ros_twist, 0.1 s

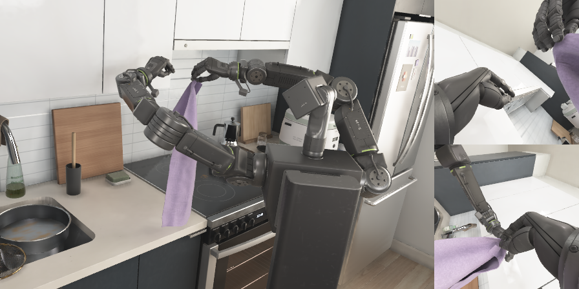R 243 385 1467, 31 76 -57, -43 64 63, 0, tips 13 33 104, 17 46 106, 4 44 105, -11 39 102, -23 41 92. L 333 477 1467, 82 -47 -33, -23 25 -94, 0, tips 11 -39 102, 20 -41 105, 2 -43 105, -11 -42 102, -23 -44 92. Camera -1170 345 1739, 94 -4 -33, 0 -99 11

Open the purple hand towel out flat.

right_twist: {linear: {x: 0.000, y: 0.000, z: 0.000}, angular: {x: 0.00, y: 0.00, z: 0.00}}
right_gripper: {position: 0.000}
right_thumb: {thumb_x: 0.000, thumb_y: 0.000, thumb_z: 0.000}
right_index: {index_x: 0.000, index_y: 0.000, index_z: 0.000}
right_middle: {middle_x: 0.000, middle_y: 0.000, middle_z: 0.000}
right_ring: {ring_x: 0.000, ring_y: 0.000, ring_z: 0.000}
right_little: {little_x: 0.000, little_y: 0.000, little_z: 0.000}
left_twist: {linear: {x: 0.000, y: 0.000, z: 0.000}, angular: {x: 0.00, y: 0.00, z: 0.00}}
left_gripper: {position: 0.000}
left_thumb: {thumb_x: 0.000, thumb_y: 0.000, thumb_z: 0.000}
left_index: {index_x: 0.000, index_y: 0.000, index_z: 0.000}
left_middle: {middle_x: 0.000, middle_y: 0.000, middle_z: 0.000}
left_ring: {ring_x: 0.000, ring_y: 0.000, ring_z: 0.000}
left_little: {little_x: 0.000, little_y: 0.000, little_z: 0.000}
